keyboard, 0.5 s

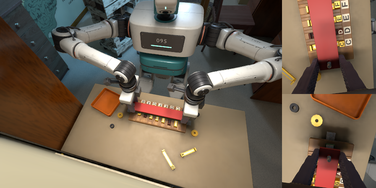R -82 638 325, 0 100 0, 25 0 97, 45. L 157 638 261, 0 100 0, 26 0 97, 45. Base. Camera 715, -6 85 52, 100 7 0

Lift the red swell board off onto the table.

R> a4 r41 s8 x10 L> a4 r41 s8 x10
